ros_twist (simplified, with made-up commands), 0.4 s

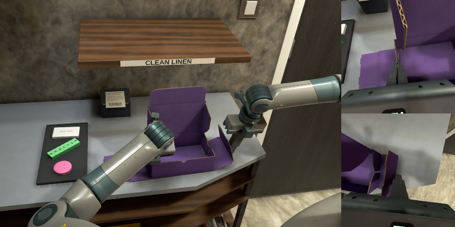R 617 -202 37, 22 5 -97, -20 -97 -10, 0. L 689 88 19, 51 -10 -86, -20 -98 0, 2. Base. Camera -70 409 827, 72 -37 -59, -42 -90 6

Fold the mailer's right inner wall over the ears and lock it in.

right_twist: {linear: {x: 0.011, y: 0.063, z: 0.038}, angular: {x: 0.46, y: -0.10, z: -0.01}}
right_gripper: {position: 0.000}
left_twist: {linear: {x: -0.001, y: -0.001, z: 0.001}, angular: {x: 0.00, y: 0.00, z: 0.00}}
left_gripper: {position: 0.000}
cmd_vel: {linear: {x: 0.000, y: 0.000}, angular: {z: 0.000}}
